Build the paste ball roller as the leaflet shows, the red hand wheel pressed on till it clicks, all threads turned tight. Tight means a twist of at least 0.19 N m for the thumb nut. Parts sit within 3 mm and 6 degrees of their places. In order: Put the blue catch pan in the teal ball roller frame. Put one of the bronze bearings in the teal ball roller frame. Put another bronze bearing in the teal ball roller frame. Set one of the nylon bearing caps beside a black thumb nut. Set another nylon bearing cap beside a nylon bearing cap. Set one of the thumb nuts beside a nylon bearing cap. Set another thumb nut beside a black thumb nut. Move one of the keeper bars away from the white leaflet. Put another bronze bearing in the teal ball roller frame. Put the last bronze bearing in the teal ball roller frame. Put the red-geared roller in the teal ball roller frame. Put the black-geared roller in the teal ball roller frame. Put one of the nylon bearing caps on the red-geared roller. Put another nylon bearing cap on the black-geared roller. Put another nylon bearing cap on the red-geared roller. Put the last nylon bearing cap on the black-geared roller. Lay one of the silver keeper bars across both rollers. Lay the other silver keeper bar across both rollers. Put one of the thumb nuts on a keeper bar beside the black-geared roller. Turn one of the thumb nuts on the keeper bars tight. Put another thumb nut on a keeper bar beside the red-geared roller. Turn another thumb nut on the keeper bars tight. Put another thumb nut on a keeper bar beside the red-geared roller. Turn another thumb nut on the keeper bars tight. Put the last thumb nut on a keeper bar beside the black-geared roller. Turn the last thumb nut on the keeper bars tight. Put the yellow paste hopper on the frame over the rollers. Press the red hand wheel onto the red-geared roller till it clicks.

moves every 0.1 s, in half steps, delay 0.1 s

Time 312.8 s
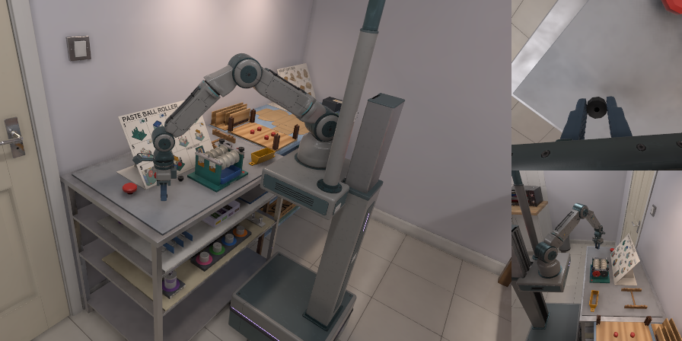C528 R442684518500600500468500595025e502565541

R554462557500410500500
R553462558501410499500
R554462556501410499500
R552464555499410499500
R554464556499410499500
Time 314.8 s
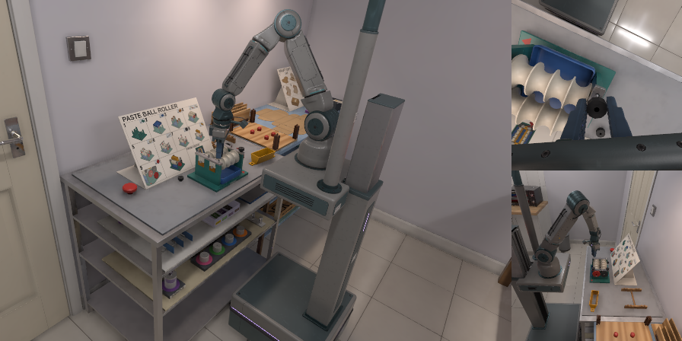C528 R486661564501600500490500400025e534535593

hold
hold
hold
hold
R501504499
R501508499
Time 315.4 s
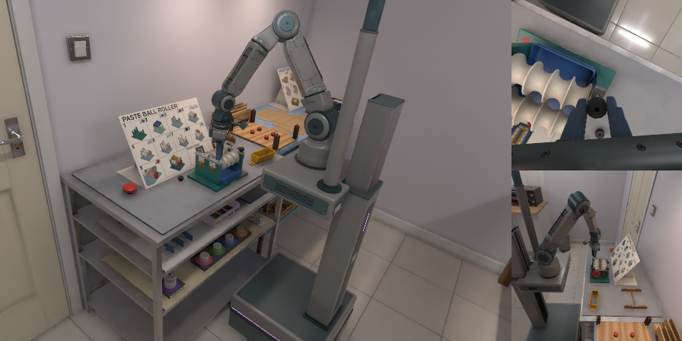C528 R485662564500600500491500400025e534535593

R500510500
R500510500
R500512500
R501512501
R501508501
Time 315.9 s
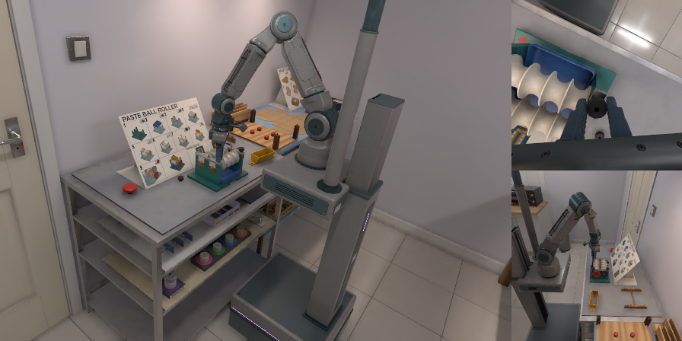C528 R485665564500600500491500400025e532537593

hold
R500502500
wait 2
R500502500501534501500
R499500501501582501500
R499500501500614500500
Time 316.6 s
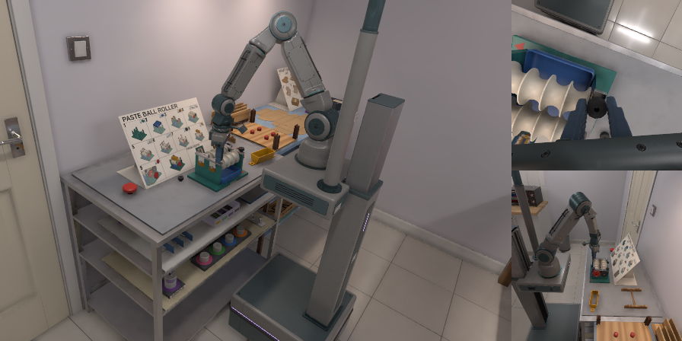C528 R486665564500600500475500403025e531537592

R499500501500622500500
R499500501500622500500
R499500501500622500500
R499500501500624500500
R499500501500624500500
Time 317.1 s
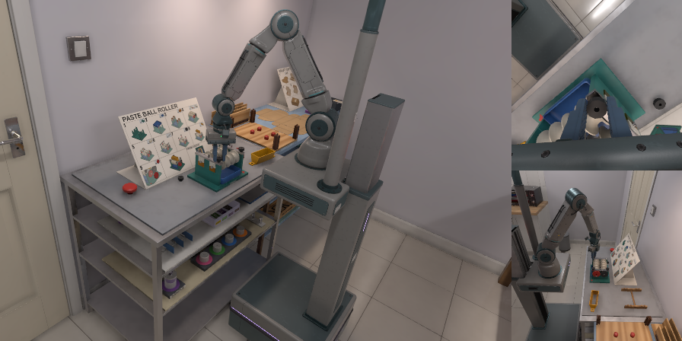C528 R485665564500600500403500477025e531533581

R499500501500622500500
R499500501500622500500
R501500501500622500500
R501500501500622500500
R501500501500622500500
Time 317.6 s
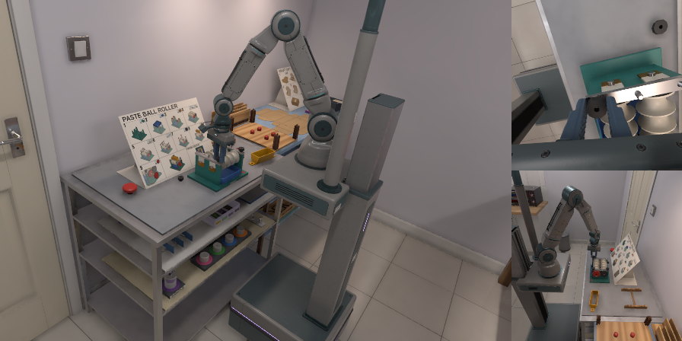C528 R485665564500600500435500576025e531532571

R501500501500622500500
R501500501500622500500
R501500501500622500500
R501500501500622500500e499502458
R500500500500622500500
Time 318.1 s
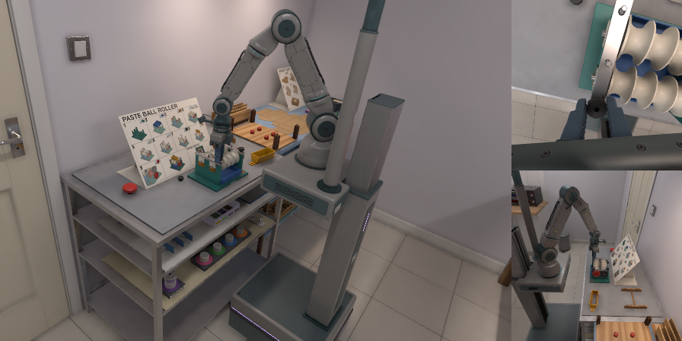C528 R485665564500600500538500593025e532532562

R500500500500622500500
R500500500500622500500
R500500500500622500500
R500500500500622500500
R500500500500622500500
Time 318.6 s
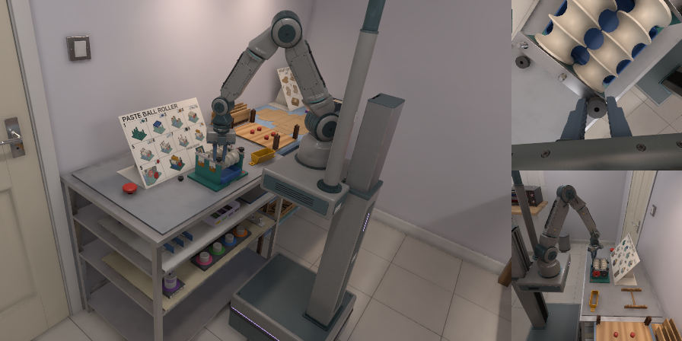C528 R485665564500600500600500509025e531533552

R500500500500622500500
R500500500500622500500
R499500501500622500500
R499500501500622500500
R499500501500622500500e498520446
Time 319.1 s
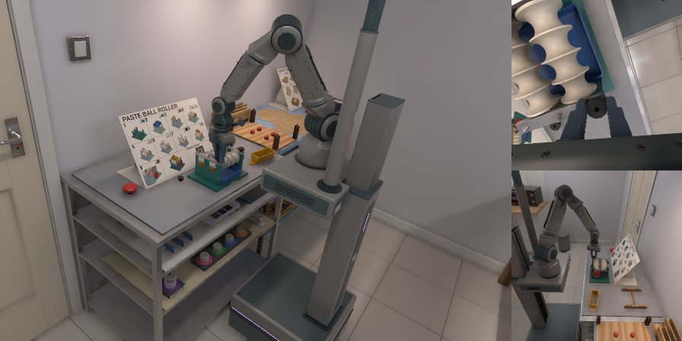C528 R486665564500600500553500415025e531535541

R499500501500622500500
R499500501500620500500
R499500501500606500500
R499500501500584500500e499530446
R499500501500552500500
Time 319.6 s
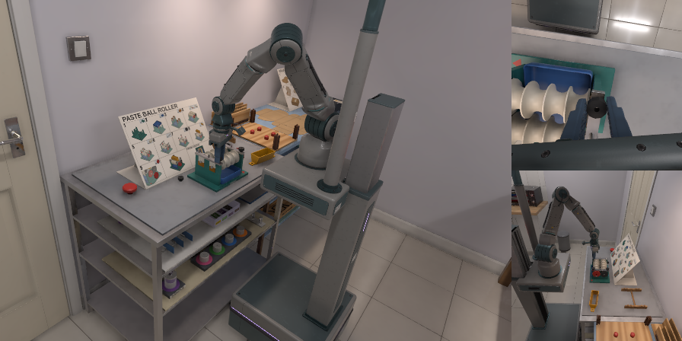C528 R486665564500600500456500410025e531541528

R499500501501522501500e501516473
hold
hold
R499500501500500500510
R499500501500500500509
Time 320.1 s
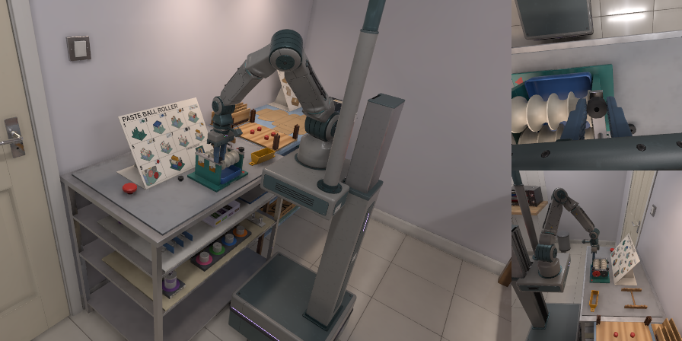C528 R486665564500600500442500419025e531544522

R499500501501496499500
R501500501501464499500
R501500501500420500500
R501500501500390500500
R501500501500382500500
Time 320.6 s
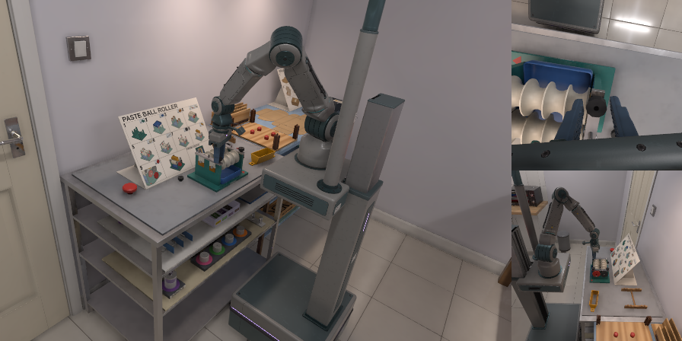C528 R485665564500600501474501403034e531542525

R501500499500380500500
R500498500500380500500
R500498500500380500500
R500500500500382500500
R500500500500382500500
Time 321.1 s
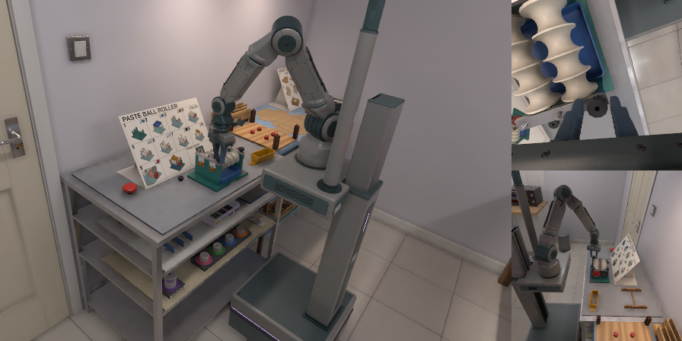C528 R485665564500600501573501431034e532536538

R500500500500382500500
R500498500499382499500
R500498500499382499500
R500500500500380500500
R501500501500380500500
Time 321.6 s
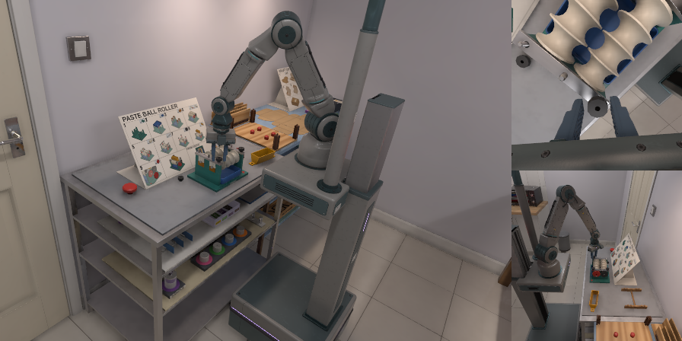C528 R485665564500600500595500530034e532533550

R501500501500382500500
R500500500500382500500
R500500500500382500500
R500500500500382500500e499498530
R500500500500382500500
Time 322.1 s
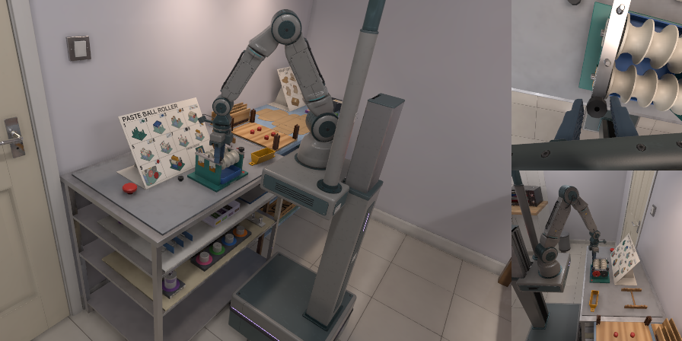C528 R485665564500600500520500598034e532532560

R501500499500380500500
R500500500500380500500
R501500501500382500500
R500500500500382500500
R500500500500382500500
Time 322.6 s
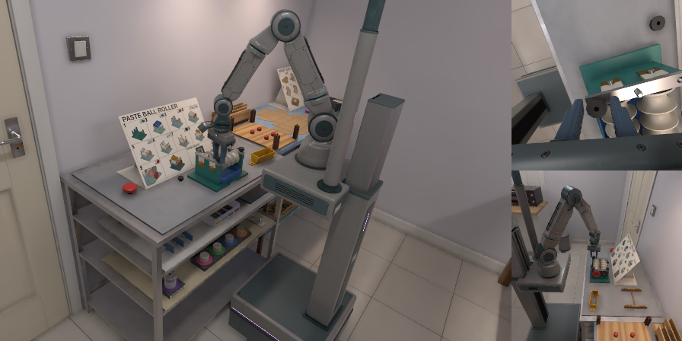C528 R485665564500600500423500564034e531532568

R500500500500382500500
R501500501500382500500
R501500501500380500500
R500498500500380500500e499506533
R500500500500382500500
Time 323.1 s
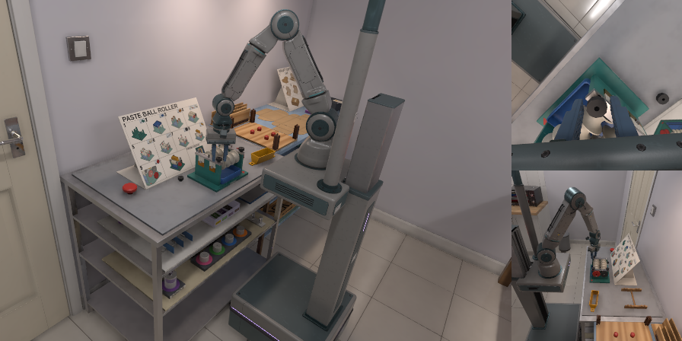C528 R485665564500600500407500464034e531533578

R500500500500382500500
R500500500500382500500
R500500500500382500500
R500500500500382500500
R500500500500382500500
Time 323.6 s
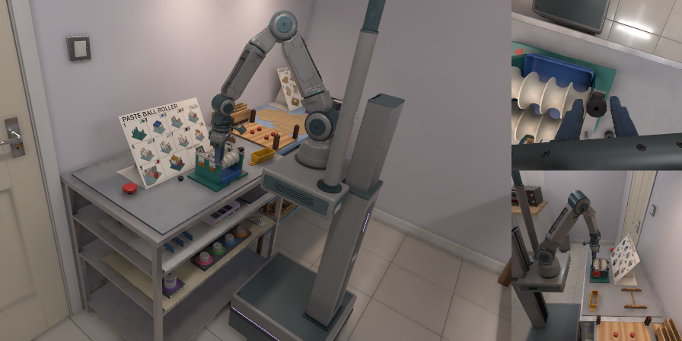C528 R485665563500600501486501401034e531535588

R501500501500396500500
R501500501499418499500e499526557
R500500500499450499500e499524551
R499500501499478501500
hold
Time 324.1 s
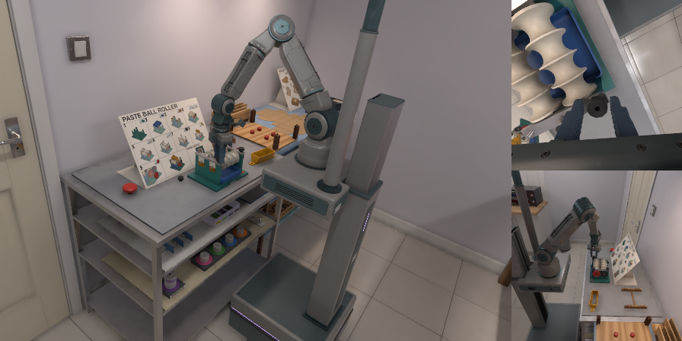C528 R485665564500600500555500417034e531541601

hold
hold
R500500500500548500466
R500500500500596500500
R500500500501618499500
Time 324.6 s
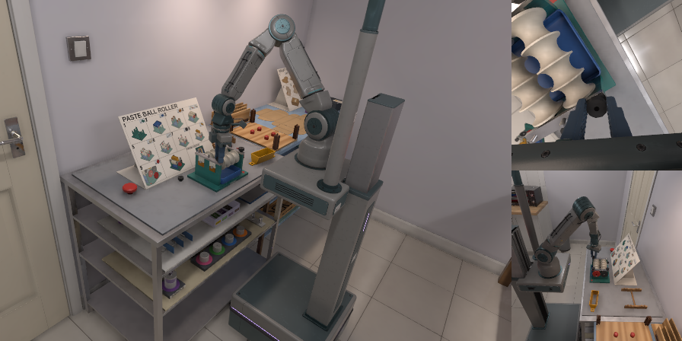C528 R485665564500600500537500407024e531540600

R500500500500620500500
R500500500500620500500
R500500500500620500500
R500500500500618500500
R500500500500618500500
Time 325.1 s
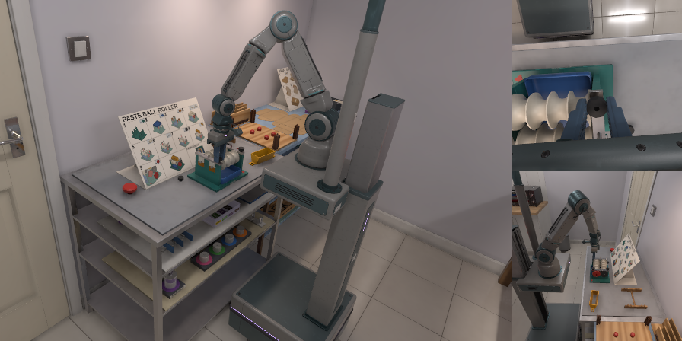C528 R485665564500600500436500423024e531535588

R500500500500620500500
R500500500500620500500
R500500500500618500500
R500500500500618500500
R500500500499618499500
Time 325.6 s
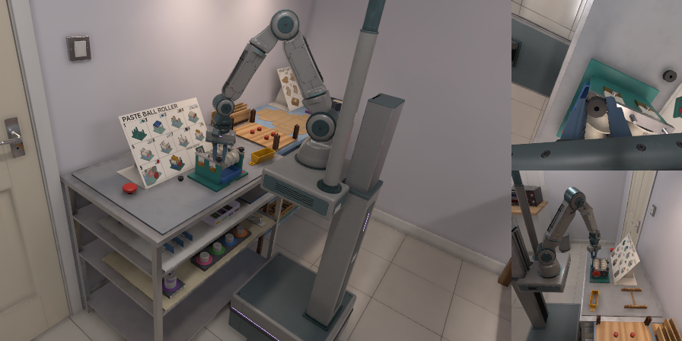C528 R485665564500600500402500518024e531533578

R500500500499620499500
R500500500499620499500
R500500500500620500500
R500500500499618499500
R500500500499618499500
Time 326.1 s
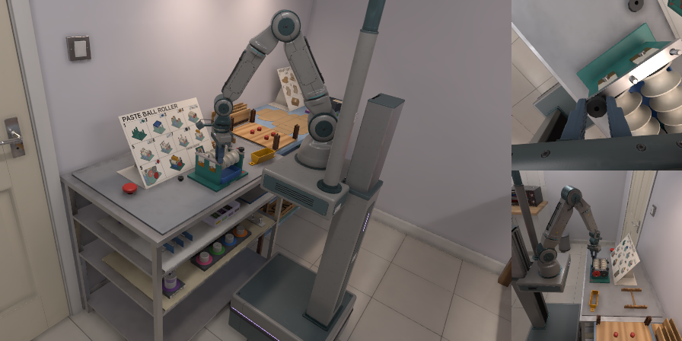C528 R485665564500600500469500595024e532532568

R500500500500618500500
R500500500500620500500
R500500500500620500500
R500500500500618500500
R500500500500618500500
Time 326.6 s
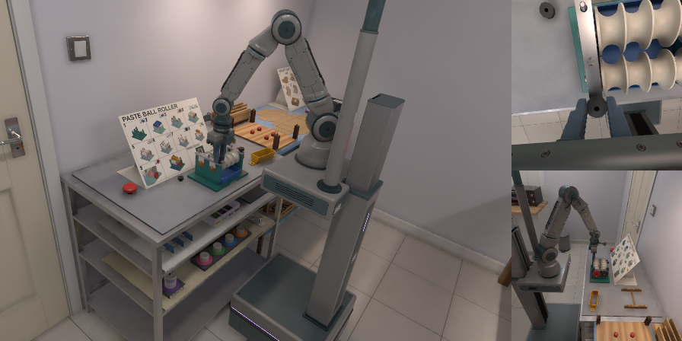C528 R485665564500600500568500573024e532532560

R500500500500618500500e500506456
R500500500500618500500
R499500501500618500500
R499500501500620500500
R499500501500620500500
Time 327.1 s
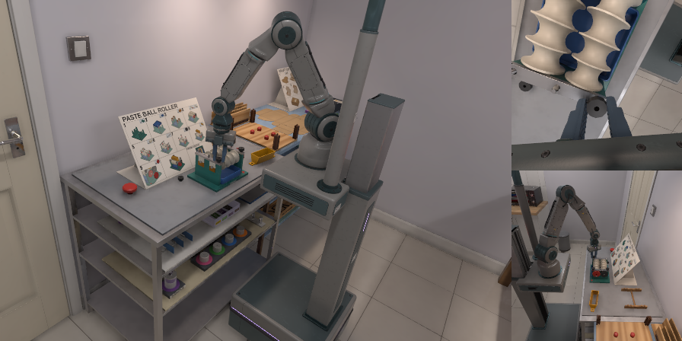C528 R485665564500600500597500476024e532533549

R499500501500618500500
R499500501500618500500
R499500501500618500500
R499500501500620500500
R499500501500620500500
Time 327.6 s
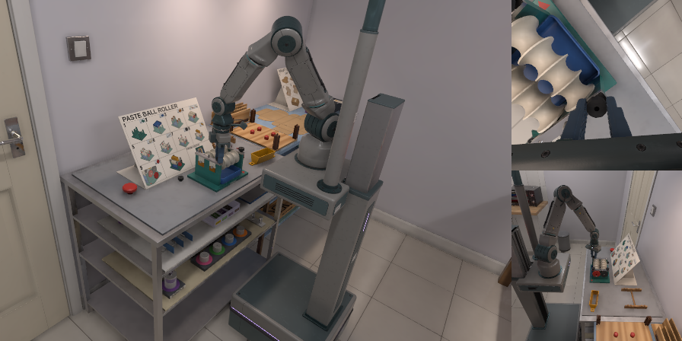C528 R485665564500600500526500403024e532536538

R499500501500616500500
R499500501500596500500e497524451
R499500501500574500500e498530443
R499500501500542500500
hold
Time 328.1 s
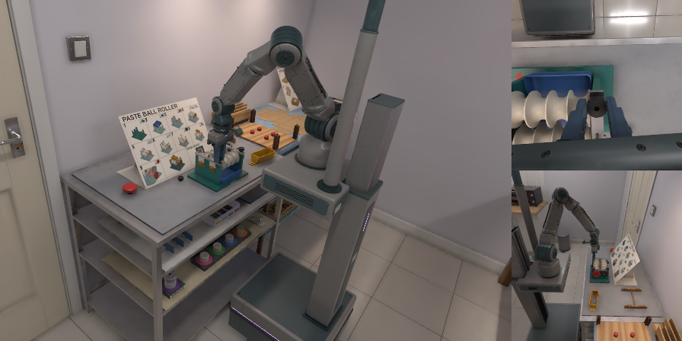C528 R485665564500600500444500417024e531542525

hold
R500500500500500500500
hold
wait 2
R500500500500500500500
hold
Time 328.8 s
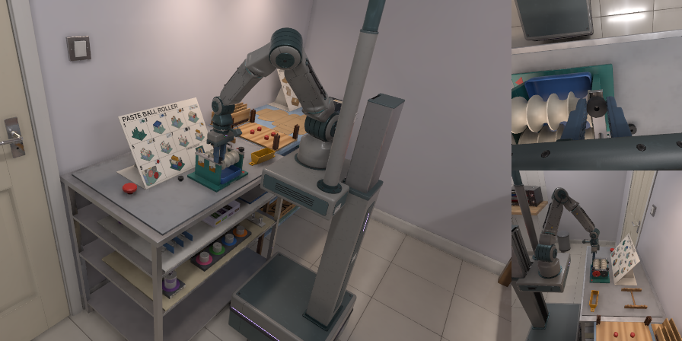C528 R485665564500600500441500419024e531543523

hold
hold
R500500500500500500510
hold
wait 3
R500500500500468500500
